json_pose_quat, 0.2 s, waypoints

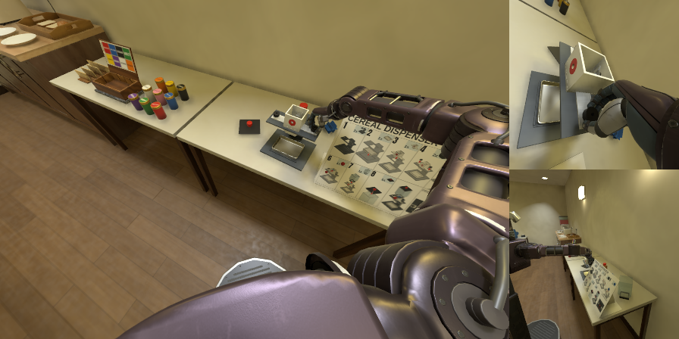R 554 -379 179, 0 0 -100, 100 7 0, 20, tips 12 23 104, 20 55 105, 5 55 104, -9 34 54, -18 33 48. Base. Camera 120 -22 640, 54 -14 -83, -25 -97 0
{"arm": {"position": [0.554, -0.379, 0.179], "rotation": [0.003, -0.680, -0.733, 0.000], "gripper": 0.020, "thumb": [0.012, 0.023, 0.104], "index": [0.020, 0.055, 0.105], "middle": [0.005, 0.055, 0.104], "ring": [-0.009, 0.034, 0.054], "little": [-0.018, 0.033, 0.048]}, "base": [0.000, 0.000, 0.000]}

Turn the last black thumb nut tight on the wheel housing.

{"arm": {"rotation": [0.001, -0.721, -0.693, 0.003], "gripper": 0.004, "thumb": [0.017, 0.058, 0.088], "index": [0.018, 0.037, 0.098], "middle": [0.005, 0.038, 0.097], "ring": [-0.008, 0.034, 0.052], "little": [-0.018, 0.033, 0.046]}}
